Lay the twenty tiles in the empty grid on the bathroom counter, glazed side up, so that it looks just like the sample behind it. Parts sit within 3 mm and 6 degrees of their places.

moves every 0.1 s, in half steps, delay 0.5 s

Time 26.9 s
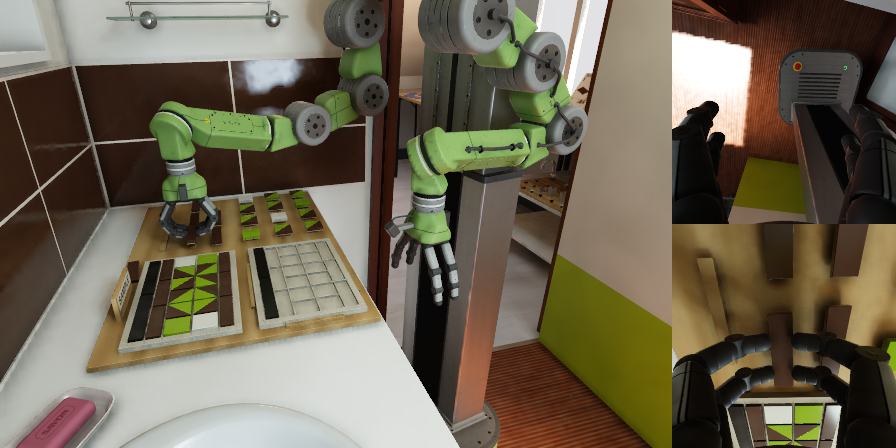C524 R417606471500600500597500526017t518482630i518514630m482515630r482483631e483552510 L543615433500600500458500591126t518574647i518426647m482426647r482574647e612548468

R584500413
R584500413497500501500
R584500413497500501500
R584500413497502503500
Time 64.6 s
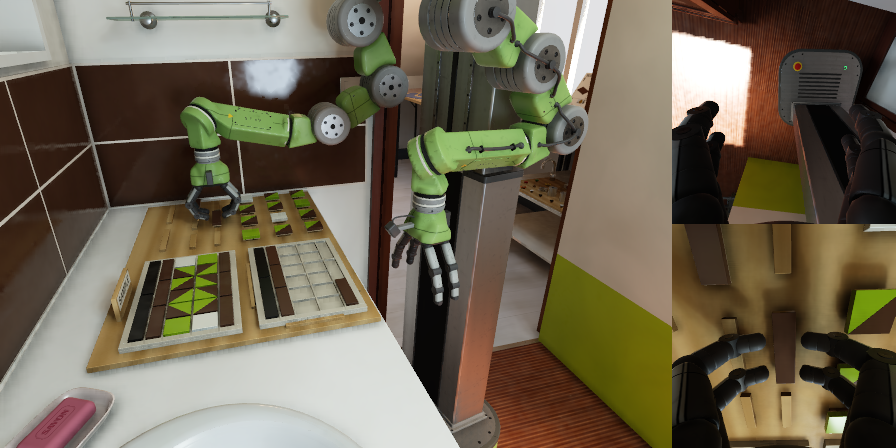C524 R422610501500600499597500526029t518478631i518523631m482522631r482477631e495555523 L543615433500600500458500591126t518574647i518426647m482426647r482574647e612548468

Rr500506497
Rt500502499m500495498
Rr500506498
R500498500i500495498m500494498r500507497
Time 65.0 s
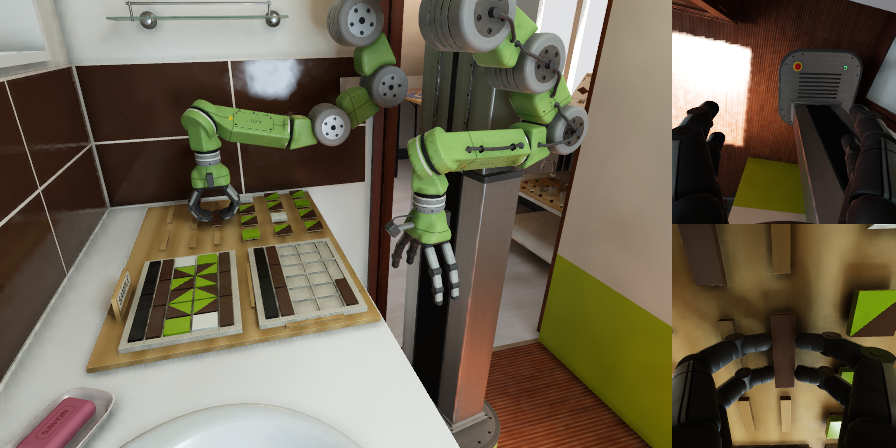C524 R422611502500600500597500526021t518481631i518518631m482517630r482483631e496555523 L543615433500600500458500591126t518574647i518426647m482426647r482574647e612548468

R500488500t500502499m500493497r500508497
R503476497
R519468484t500503499i500495498r500508496
R539466466499500502500
R565472444
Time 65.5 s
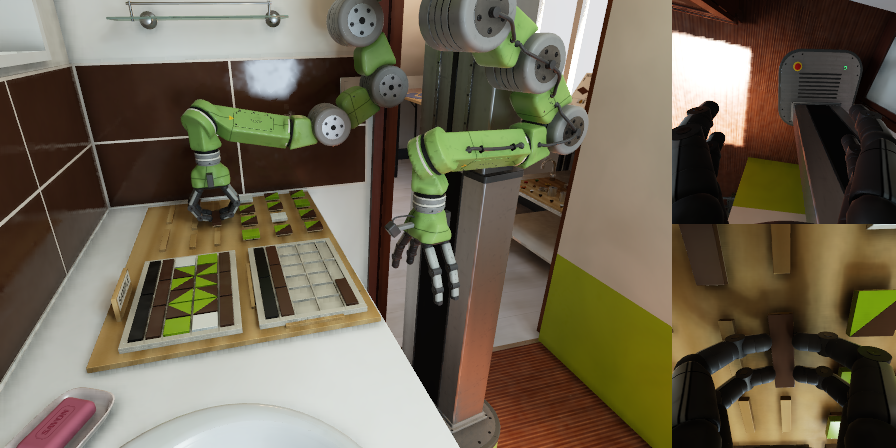C524 R422610502500600500597500526017t518482630i518515630m482516630r482483630e496555523 L544615433500600500458500591126t518574647i518426647m482426647r482574647e612548468

R585482428497500501500
R594492421497500503500
R594496421
R592500421497500501500e531504514
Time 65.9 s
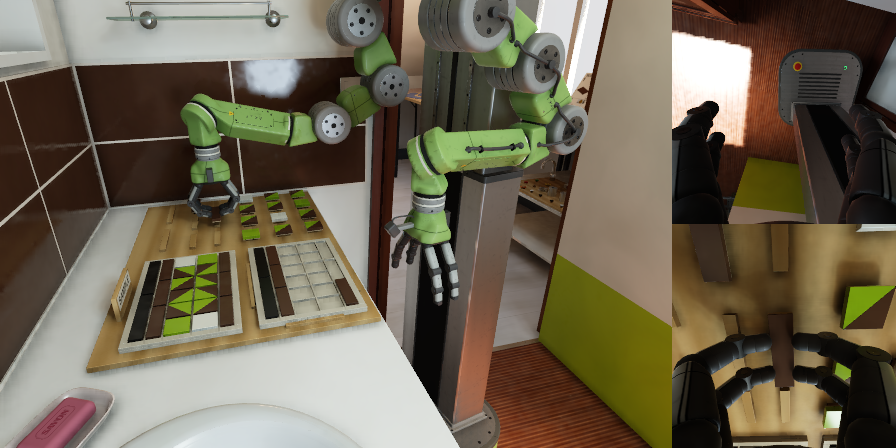C524 R425606499500600500597500525017t518482630i518515630m482516630r482483631e498554523 L543615433500600500458500591126t518574647i518426647m482426647r482574647e612548468

R592502421497500501500e521502513
R592502421497500501500
R594500421497500501500
R592500421
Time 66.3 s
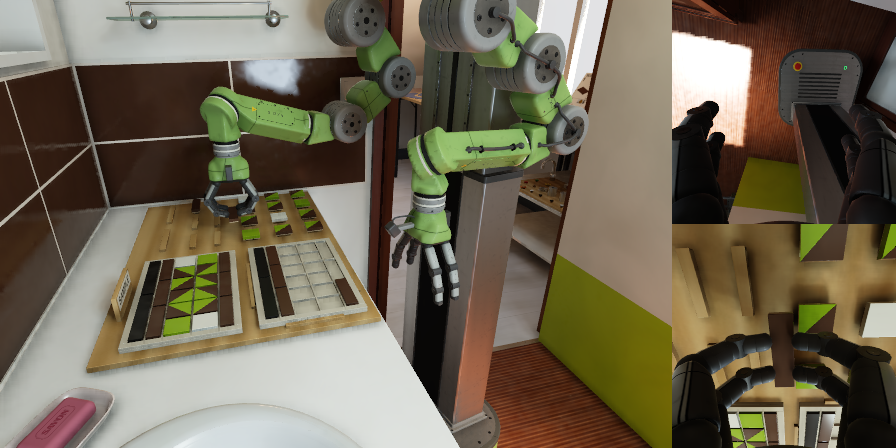C524 R439602487497600499597503525017t518482630i518515630m482516630r482483631e506554525 L544615433500600500458500591126t518574647i518426647m482426647r482574647e612548468

R594502421497500501500
R592500421
R593500419496500500500
R593504419
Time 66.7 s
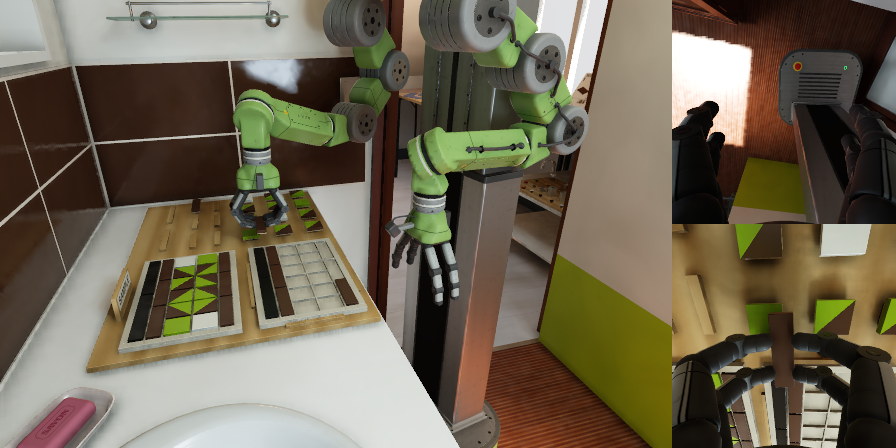C524 R459602470495600498597505525017t518482630i518515630m482516630r482483631e511555527 L544615433500600500458500591126t518574647i518426647m482426647r482574647e612548468

R590510422497500501500
R573522437497500501500
R552530456
R526522478
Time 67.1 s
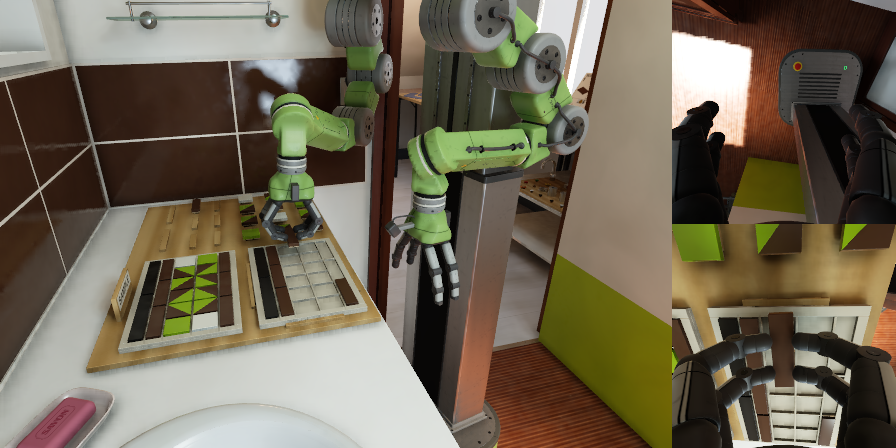C524 R480602451493600497596507525017t518482630i518515630m482516630r482483631e510558522 L544615433500600500458500591126t518574647i518426647m482426647r482574647e612548468

hold
hold
hold
R500500500
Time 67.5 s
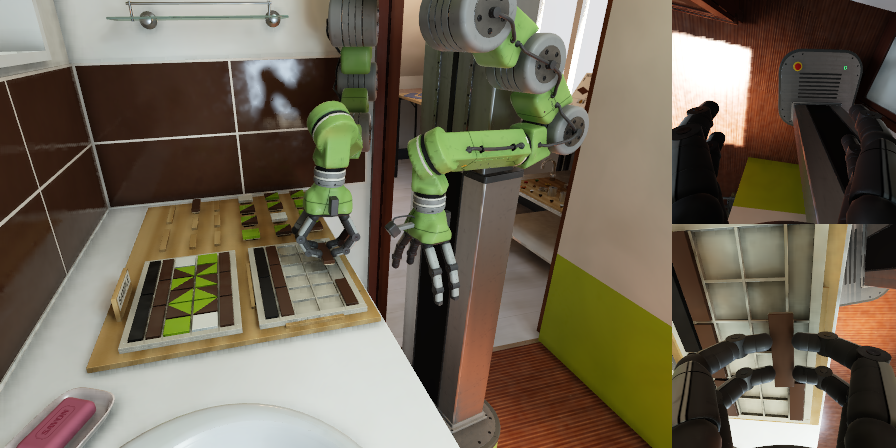C524 R495605438491600496596509525017t518482630i518515630m482516630r482483631e510560514 L544615433500600500458500591126t518574647i518426647m482426647r482574647e612548468

hold
R500502500
R501508503499502502500
R502512505499504502500
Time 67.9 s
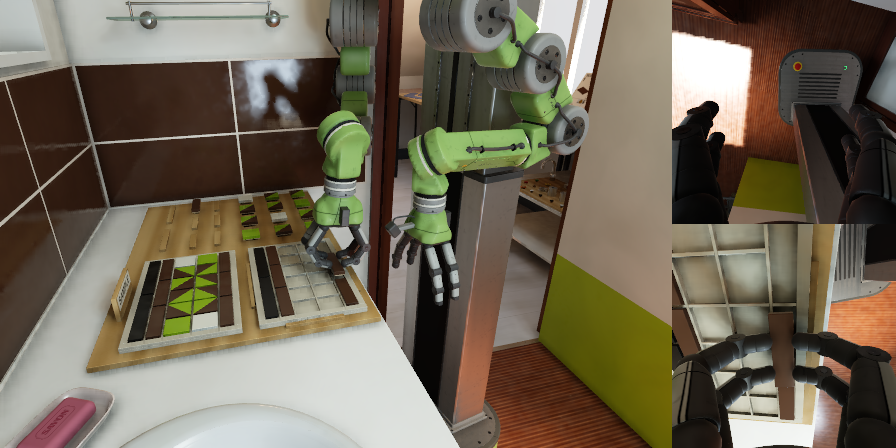C524 R499607435492600496596509525017t518482630i518515630m482516630r482483631e511561513 L544615433500600500458500591126t518574647i518426647m482426647r482574647e612548468

R501512507
R500508504502500494500
R498506499508500486500
R496504499509500484500
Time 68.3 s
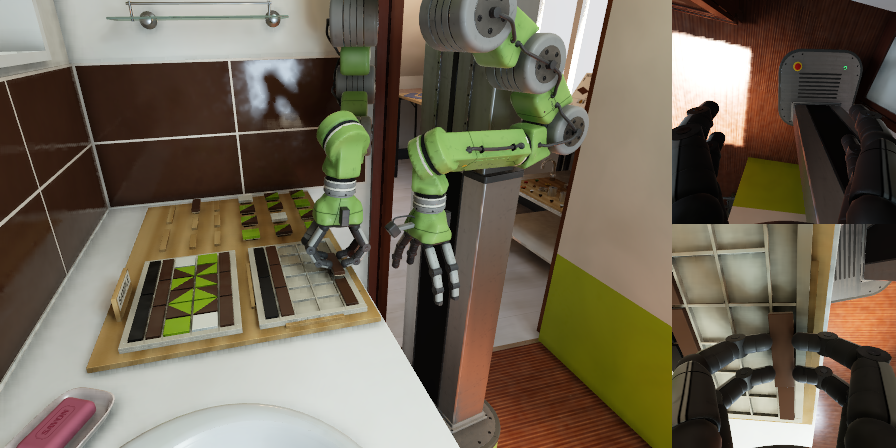C524 R499608435492600495596509525017t518482630i518515630m482516630r482483631e511561513 L544615433500600500458500591126t518574647i518426647m482426647r482574647e612548468

hold
R500500500
hold
hold
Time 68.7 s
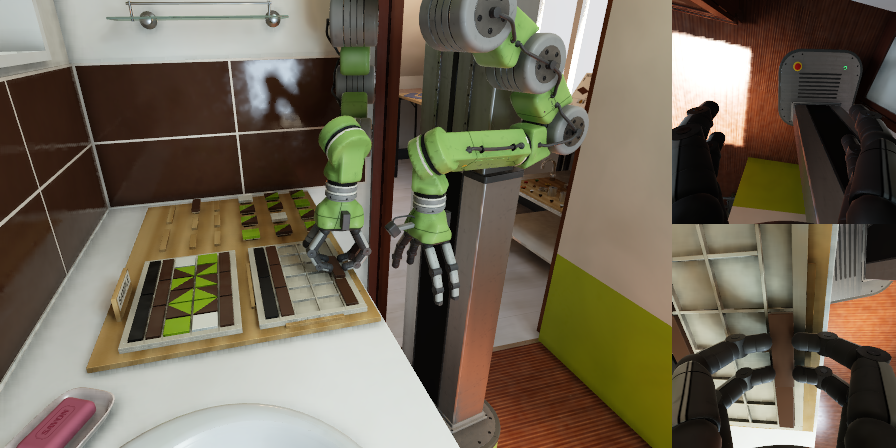C524 R499610436494600497597507524016t518482630i518515630m482515630r482483631e510562512 L544615433500600500458500591126t518574647i518426647m482426647r482574647e612548468

Rt500501499i500497499m500497499r500504498
Rt500499500i500499500m500499500r500501500
Ri500501500m500501500r500499500
Rt500498500i500502500m500502500r500498500
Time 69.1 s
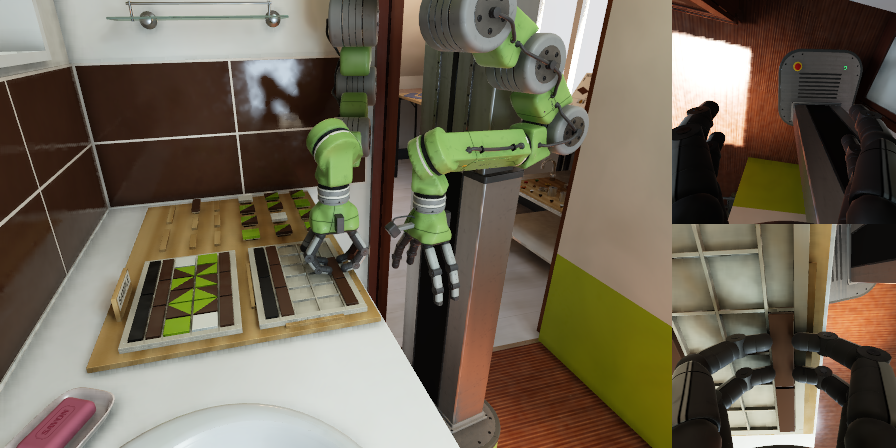C524 R499611435499600500597501524016t518482630i518515630m482516630r482483631e510561511 L544615433500600500458500591126t518574647i518426647m482426647r482574647e612548468

Rt500497500i500503500m500503500r500497500
Rt500495500i500507500m500507500r500494500
R499492502
R496480505i500505500
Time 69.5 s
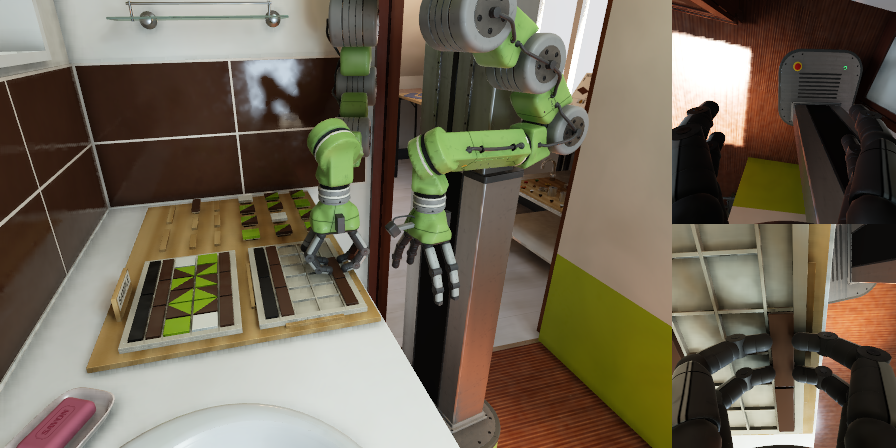C524 R499611435499600500597501524017t518482630i518515630m482516630r482483631e510561511 L544615433500600500458500591126t518574647i518426647m482426647r482574647e612548468

R480470518t500499501
R460466536
R435470556
R416480574
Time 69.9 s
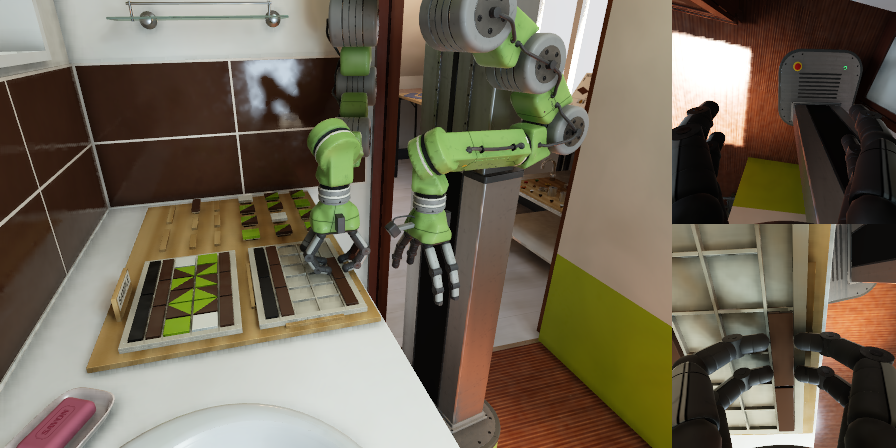C524 R499611435499600500597501524023t518479630i518518630m482519630r482480631e510561511 L544615433500600500458500591126t518574647i518426647m482426647r482574647e612548468

R407490581e502482548 Le501500498
R406496583502500501500
R406500583
R406502583
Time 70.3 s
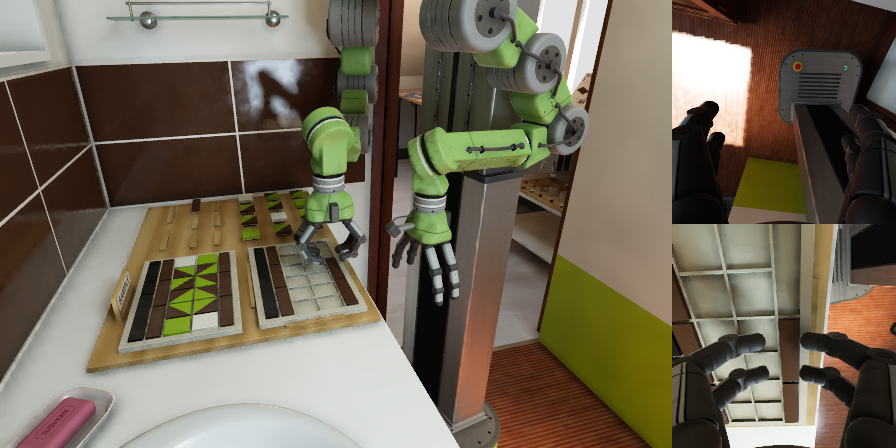C524 R494604440499600499597501524030t518476631i518523630m482523630r482477631e509558515 L544615433500600500458500591126t518574647i518426647m482426647r482574647e612548468

R407502581
R406500583502498501500
R406500583
R405502582
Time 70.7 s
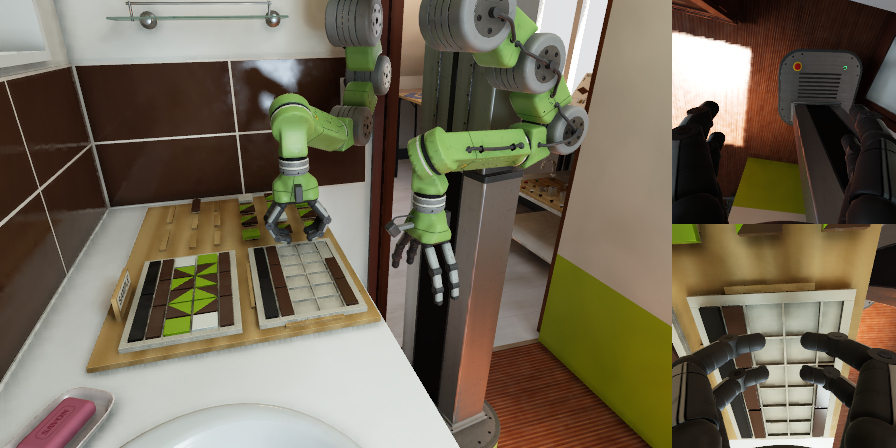C524 R475602457500600499597500524031t518476631i518523630m482523630r482477631e510556525 L544615433500600500458500591126t518574647i518426647m482426647r482574647e612548468

R405502581
R405500581
R406500583
R406500583
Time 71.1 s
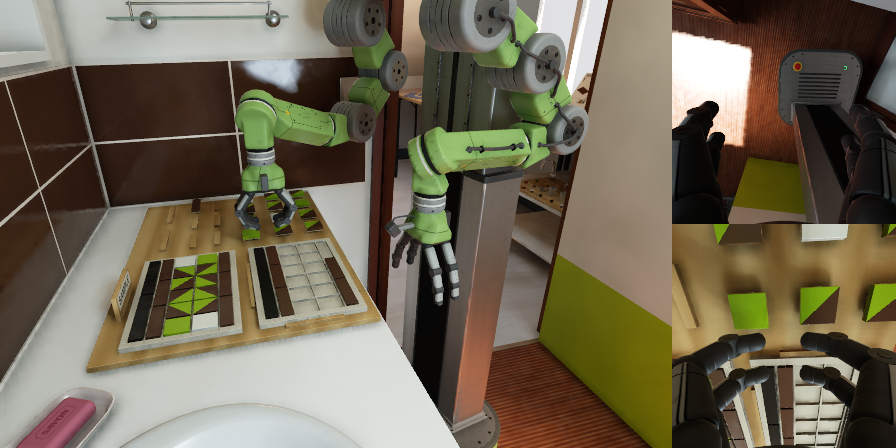C524 R458602472500600499597500524031t518476631i518523630m482523630r482477631e511554526 L544615433500600500458500591126t518574647i518426647m482426647r482574647e612548468

R405500582
R405502582
R405506582
R409514578
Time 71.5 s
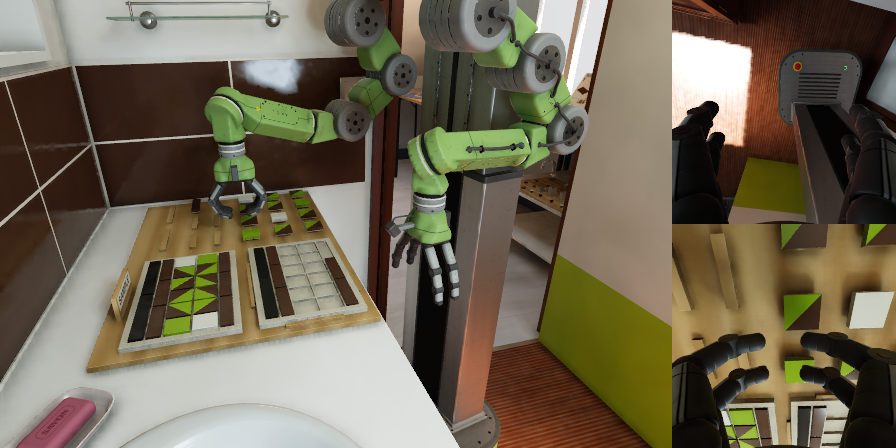C524 R436602492500600499597500525031t518476631i518523630m482523630r482477631e503553524 L544615433500600500458500591126t518574647i518426647m482426647r482574647e612548468

R427528563
R449536546e460502510
R473526524e479500504
hold
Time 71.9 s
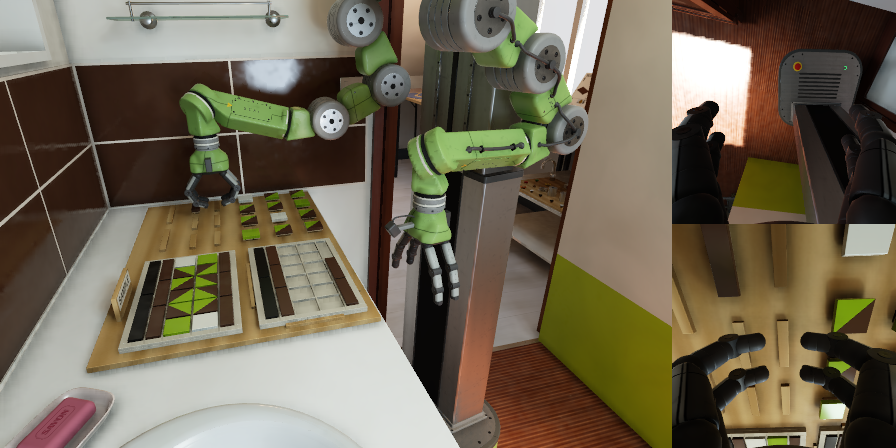C524 R417603509501600499597500525031t518476631i518523630m482523630r482477631e489551524 L543615433500600500458500591126t518574647i518426647m482426647r482574647e612548468

hold
hold
R501500498500498500500
R500502500t500504500i500498501m500498501r500503500
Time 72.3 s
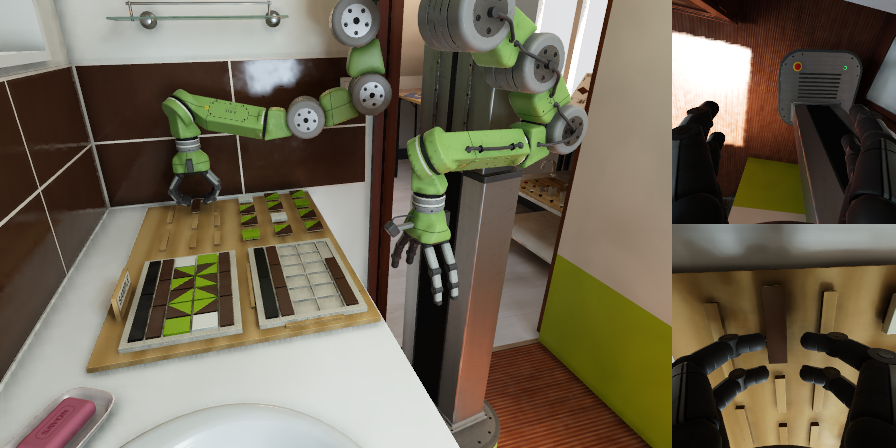C524 R403608521501600500597499525031t518476631i518523630m482523630r482477631e480551526 L543614433500600500458500591126t518574647i518426647m482426647r482574647e612548468

R500508500t500507500i500492501m500492501r500509500
R500512500i500490500m500489500r500511500
R501508498i500494500m500495500r500505500
Rt500502500i500499500r500501500
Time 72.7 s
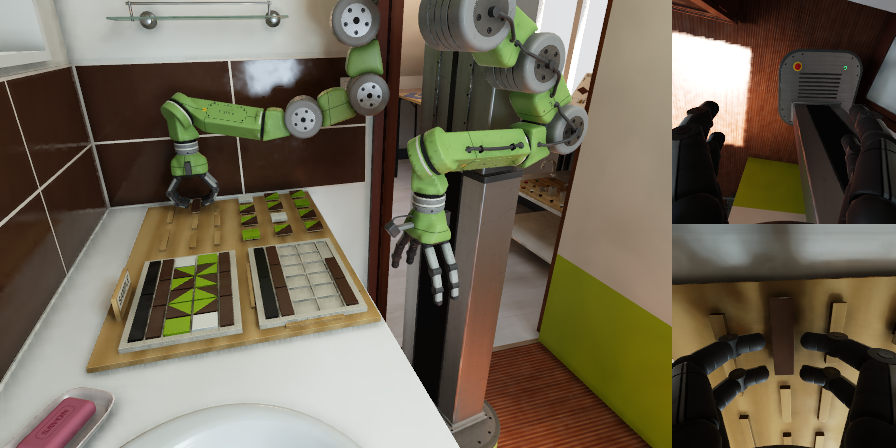C524 R403609521500600500597500525031t518476631i518523630m482523630r482477631e480551526 L543615433500600500458500591126t518574647i518426647m482426647r482574647e612548468

Rt500499499i500497498m500496498r500503498
Rt500500497i500494496m500493496r500507496
Rt500500498i500494497
Rt500501499m500494497r500506497
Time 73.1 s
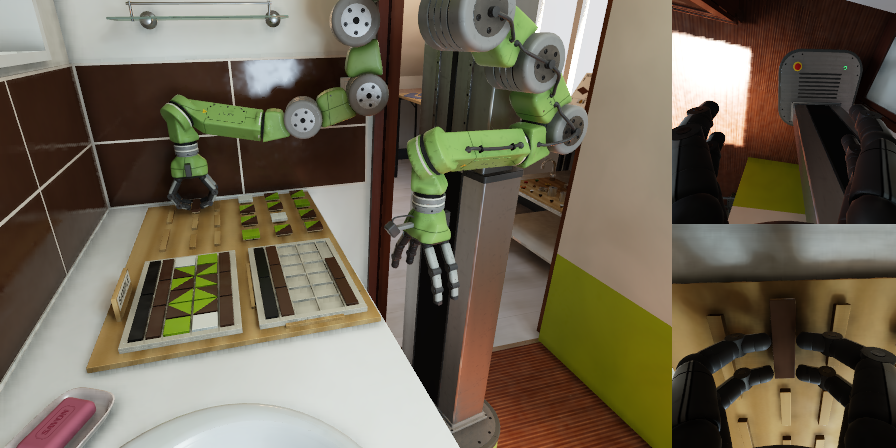C524 R403610521500600500597500525019t518482631i518517631m482517631r482483631e480551526 L543615433500600500458500591126t518574647i518426647m482426647r482574647e612548468

Ri500496499m500494498r500507497
R502498501t500502499i500495498m500493497r500508496
R502488501r500509496
R503476497
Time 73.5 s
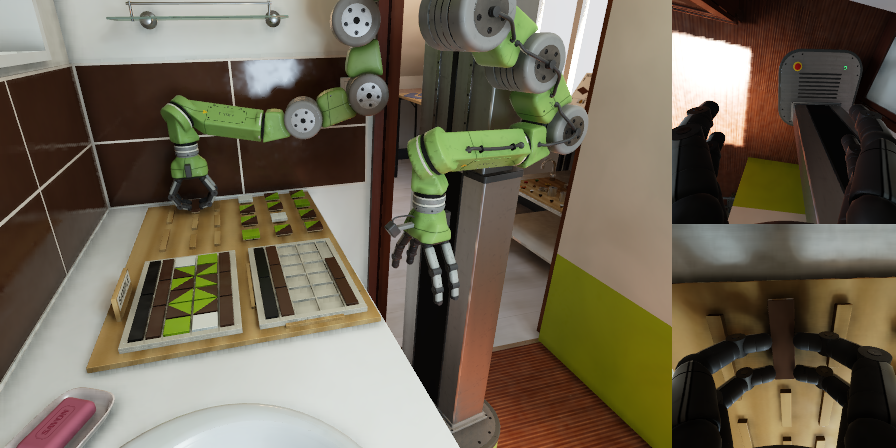C524 R403611521500600500597500525017t518482630i518515630m482516630r482484631e480551526 L543615433500600500458500591126t518574647i518426647m482426647r482574647e612548468

R519468484
R542466470499500502500
R569472450
R590478437499500502500
R599488430499500502500
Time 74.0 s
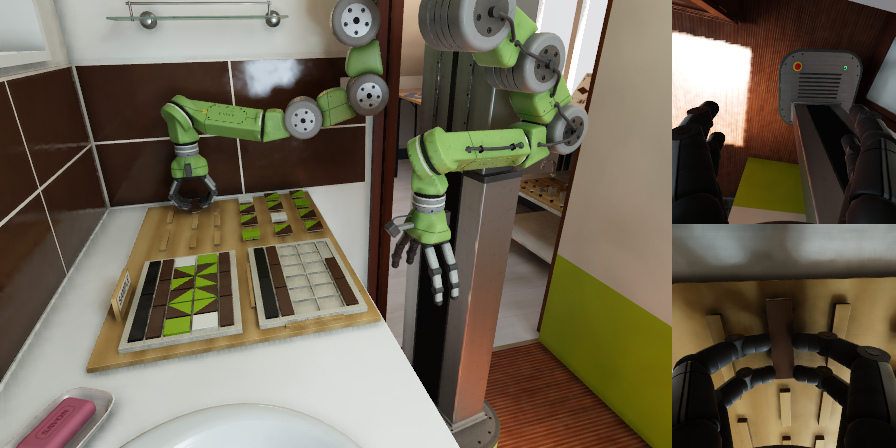C524 R403609521500600500597500525017t518482629i518515630m482516631r482484631e480551526 L543615433500600500458500591126t518574647i518426647m482426647r482574647e612548468

R600496428497500501500
R600502428497500501500
R598502427
R598502427497500501500t500502500
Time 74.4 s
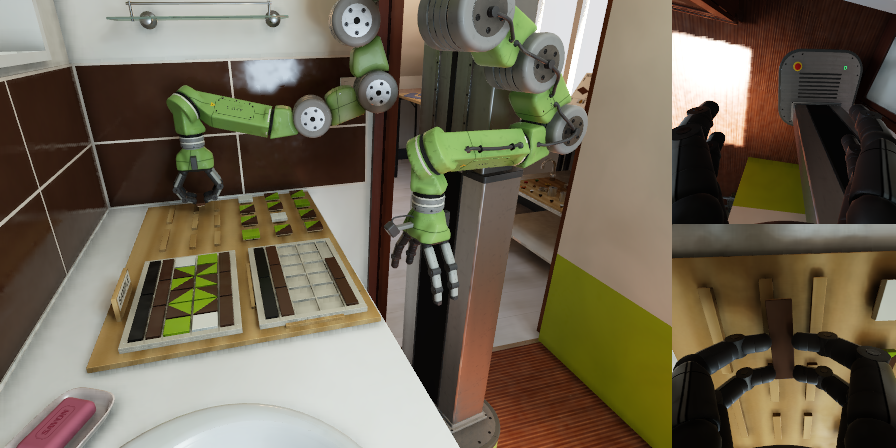C524 R413603513499600499597501525017t518482629i518515630m482516631r482484631e492551524 L543615433500600500458500591126t518574647i518426647m482426647r482574647e612548468

R597500429
R600500428m500492496r500509495
R600500428497500501500t500502499
R600502428
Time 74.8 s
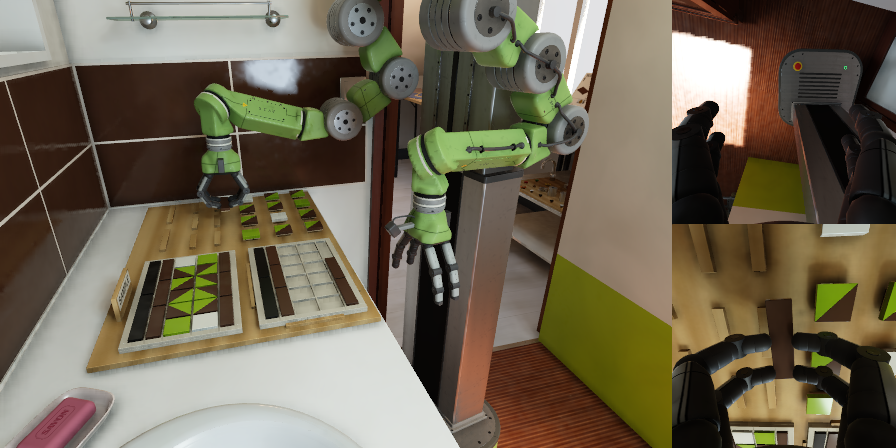C524 R434602498496600499597504525017t518482629i518515630m482516631r482484631e508553526 L544615433500600500458500591126t518574647i518426647m482426647r482574647e612548468

R599502430497500501500e504504523
R598502427e492502514
R598502427497500501500
R598506427
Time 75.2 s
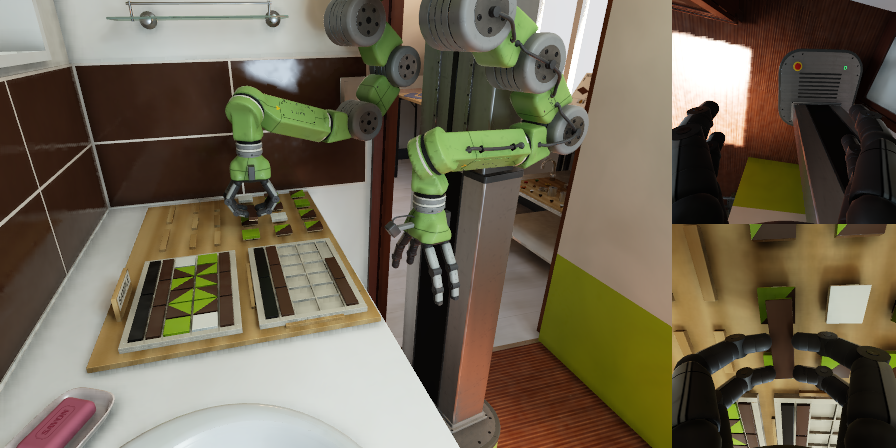C524 R454602483495600498597506525017t518482630i518515630m482516630r482484631e517555532 L544615433500600500458500591126t518574647i518426647m482426647r482574647e612548468

R595510430496500500500
R579522443
R555530460
R528522479
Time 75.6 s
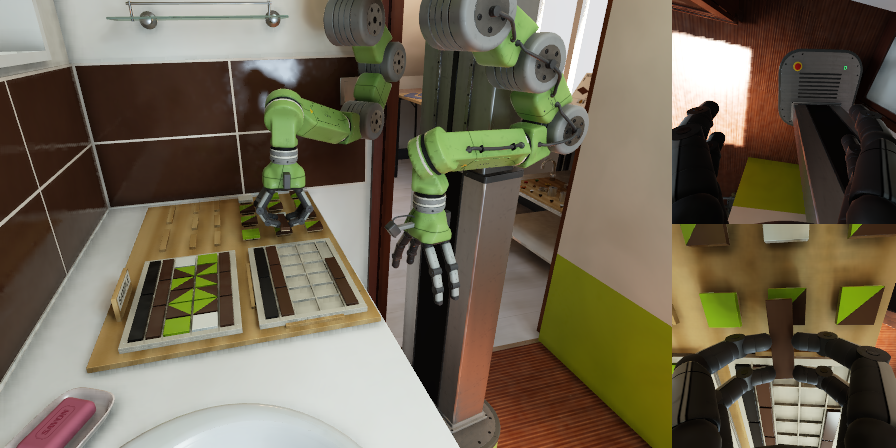C524 R474602468492600497596508525017t518482630i518515630m482516630r482484631e516556535 L544615433500600500458500591126t518574647i518426647m482426647r482574647e612548468

R510508491
hold
hold
R499506502498502499500r500510495
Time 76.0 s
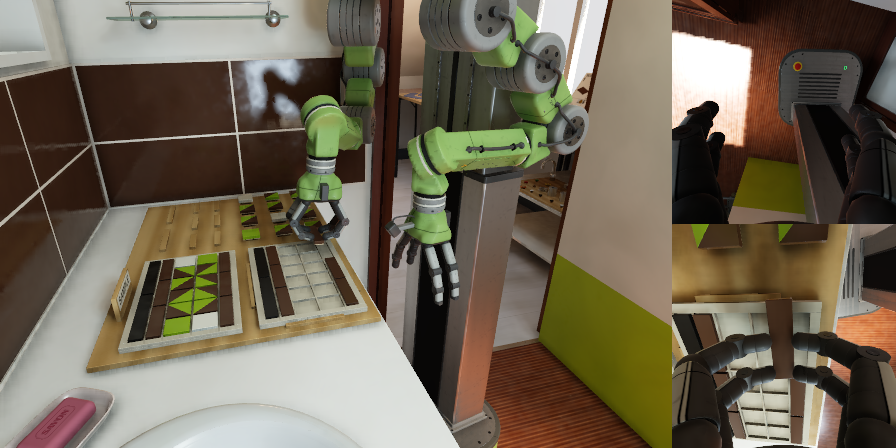C524 R492605456491600496596510525017t518482630i518515630m482516630r482484631e513559531 L544615433500600500458500591126t518574647i518426647m482426647r482574647e612548468

R500512500497506501500
R501512503
R501508503501502498500
R499508502506500491500
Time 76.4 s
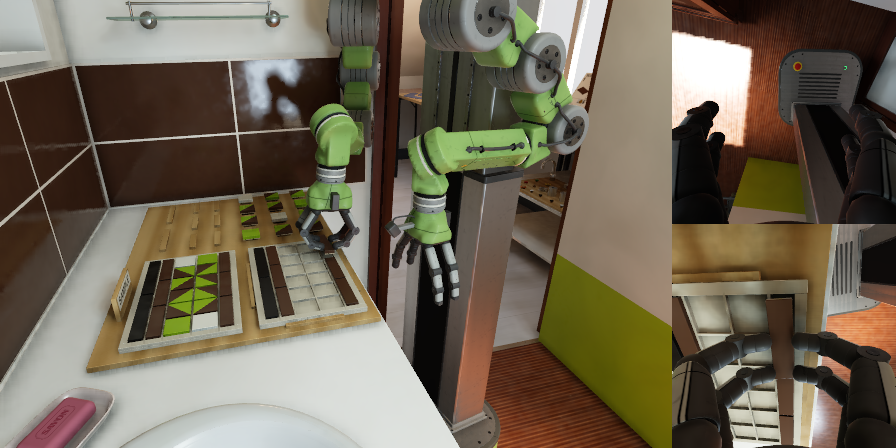C524 R494607453492600495596509525017t518482630i518515630m482516630r482484631e513560530 L544615433500600500458500591126t518574647i518426647m482426647r482574647e612548468

R496508499509500484500i500495498
R499504497508500486500
hold
R500500500500500500500
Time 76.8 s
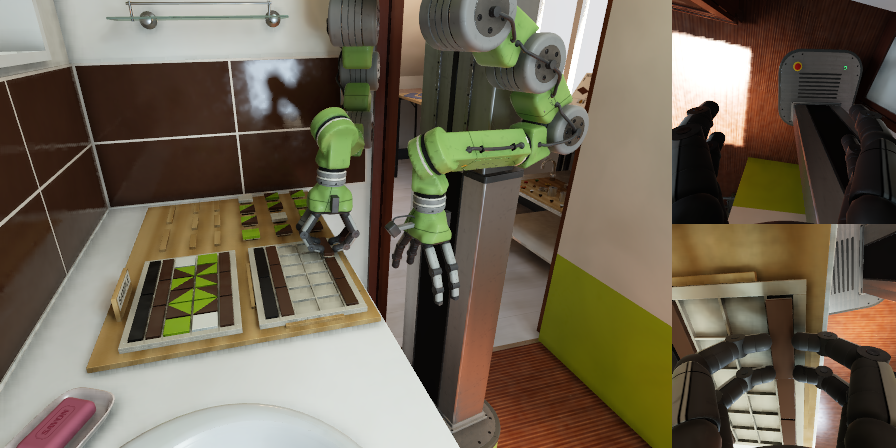C524 R495609454491599495597510522017t518482630i518515630m482516630r482484631e513561531 L544615433500600500458500591126t518574647i518426647m482426647r482574647e612548468

hold
hold
Ri500496499m500494498r500508496
Rt500501500i500499500m500498500r500503499
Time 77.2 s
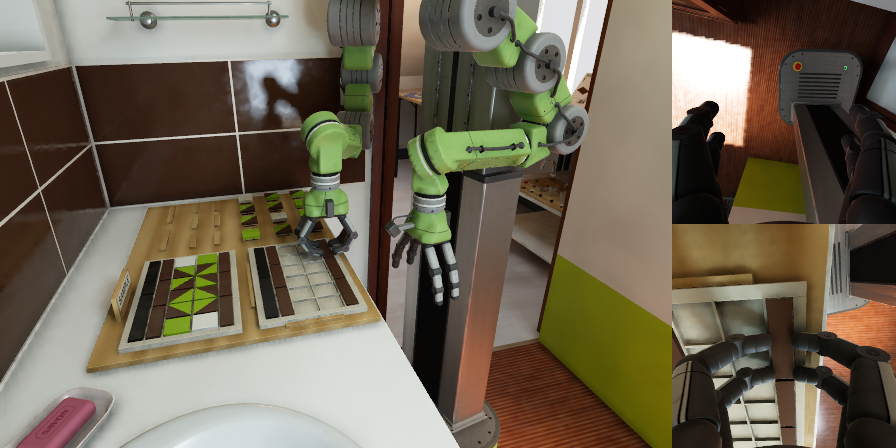C524 R494611454500600499597501522017t518482630i518515630m482516630r482483631e512561528 L544615433500600500458500591126t518574647i518426647m482426647r482574647e612548468

Rt500499500i500501500m500501500r500499500
Rt500498500r500498500
Rt500497500i500503500m500503500r500497500
Rt500495500i500507500m500506500r500494500
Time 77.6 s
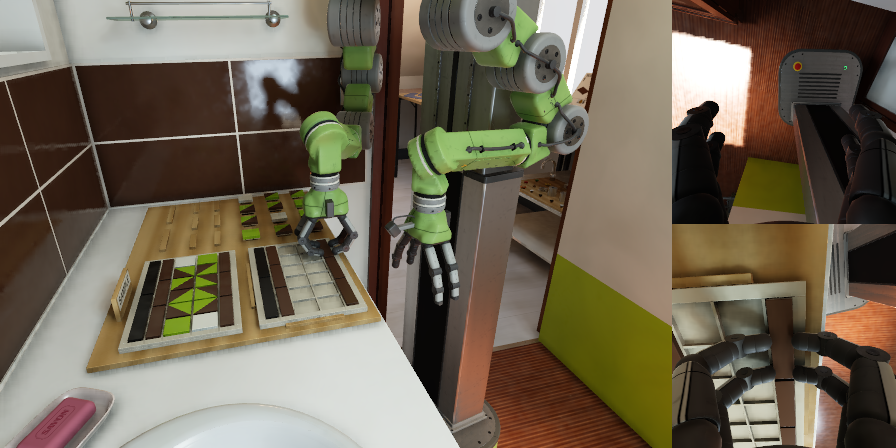C524 R494611454500600499597501522017t518482630i518515630m482516630r482483631e512561528 L544615433500600500458500591126t518574647i518426647m482426647r482574647e612548468

R500490500t500490502i500512500m500511500r500490500
R495476502t500488503i500514500m500513500r500487500
R478450511t500491501i500511500
R456432523t500496500m500506500
